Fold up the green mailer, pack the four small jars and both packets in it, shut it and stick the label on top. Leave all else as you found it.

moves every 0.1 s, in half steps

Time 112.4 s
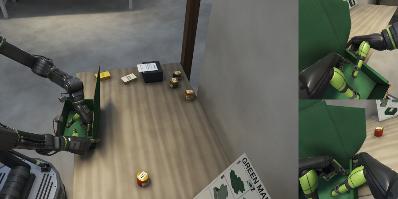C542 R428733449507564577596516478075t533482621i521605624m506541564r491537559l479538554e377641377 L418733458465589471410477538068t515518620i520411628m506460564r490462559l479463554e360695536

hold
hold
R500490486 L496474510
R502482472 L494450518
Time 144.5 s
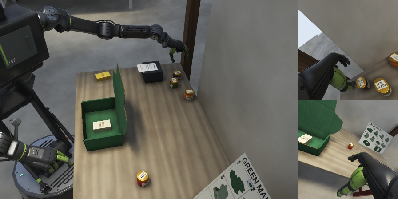C542 R409709397508598518600491503096t515488623i524605625m507607625r490540566l479539560e311638390 L541708579519598504404520481059t515490624i524416626m506416626r490460566l479461560e436673595

L496520498t500507500i500493500m500493500
L495542493t500509500i500490500m500491500
L495546493t500508500
L497534495
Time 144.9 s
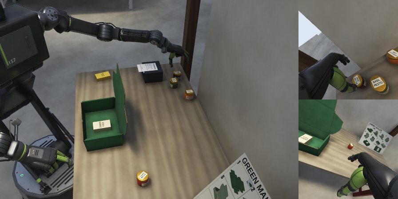C542 R409709397508598518600492503096t515488623i524605625m507607625r490540566l479539560e311638390 L541717578519598504404519481076t515499625i524407626m506408626r490460566l479461560e435676594

L496520498
hold
hold
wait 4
L498494501
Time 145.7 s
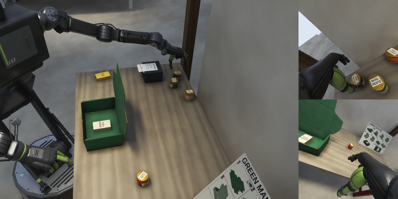C542 R409709397508598518600491503096t515488623i524605625m507607625r490540566l479539560e311638390 L541718578519598504404520481078t515500624i524407626m506407626r490460566l479461560e435677594

hold
hold
hold
hold
L498534516
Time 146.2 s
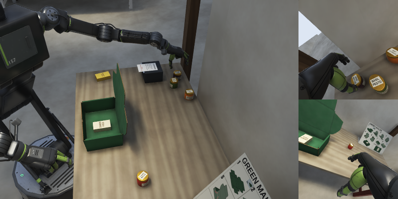C542 R409709397508598518600491503096t515488623i524605625m507607625r490540566l479539560e311638390 L541719578519598504404520481078t515500624i524407626m506407626r490460566l479461560e435677594

L501568526
L500572517
L499556506
L497542499
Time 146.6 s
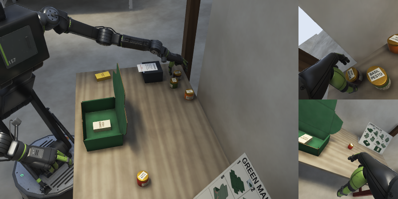C542 R409709397508598518600492503096t515488623i524605625m507607625r490540566l478539560e311638390 L542734582519598504404519481078t515500624i524407626m506407626r490460566l479461560e434681590

L496530498
L497514499
hold
hold
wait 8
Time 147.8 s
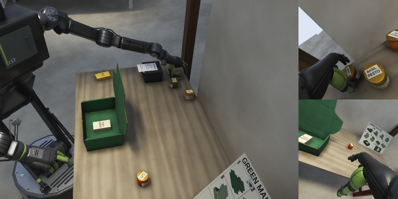C542 R409709397508598518600491503096t515488623i524605625m507607625r490540566l479539560e311638390 L542737582519598504404520481078t515500624i524407626m506407626r490460566l479461560e434682588

hold
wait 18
Le505490504
Le508480512
Le509476513
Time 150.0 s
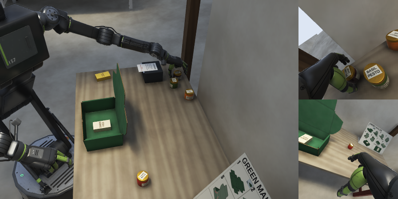C542 R409709397508598518600491503096t515488623i524605625m507607625r490540566l478539560e311637390 L542737582519598504404520481078t515500624i524407626m506407626r490460566l479461560e435680590

Le511476512
L497494499e512474511
Le510476508
Le511476505
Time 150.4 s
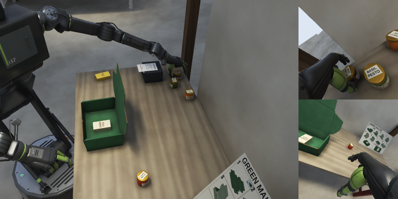C542 R409709397508598518600491503096t515488623i524605625m507607625r490540566l478539560e311637390 L541737581519598504404519481078t515500624i524407626m506407626r490460566l479461560e437674593

L498496501e512476504
L498496501e511476502
Le510478500
Le512476499
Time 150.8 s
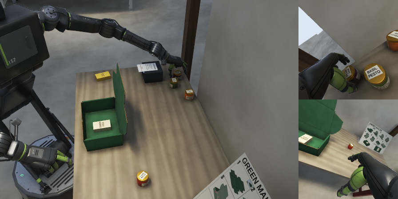C542 R409709397508598518600491503096t515488623i524605625m507607625r490540566l479539560e311637389 L541737582519598504404519481078t515500624i524407626m506407626r490460566l479461560e439669594

Le511478498
Le512480497
L499496498502500499500e508480494
Le510482493
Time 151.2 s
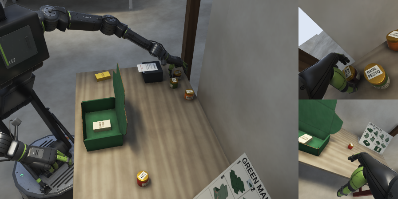C542 R409709397508598518600492503096t515488623i524605625m507607625r490540566l478539560e311638389 L542737582519598505404520481078t515500624i524407626m506407626r490460566l479461560e441664594

L497494499e513480494
Le507484495
hold
hold
hold
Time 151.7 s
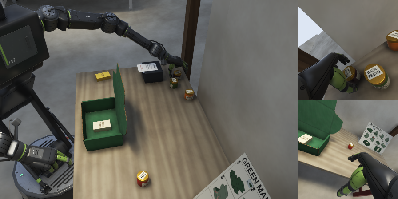C542 R409709397508598518600492503096t515488623i524605625m507607625r490540566l478539560e311637390 L542737582519598505404520481078t515500624i524407626m506407626r490460566l479461560e442661593

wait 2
Lt500490500i500510500m500510500
Lt500488500i500511500m500512500
Lt500489500i500511500m500512500
Lt500490500i500511500m500512500
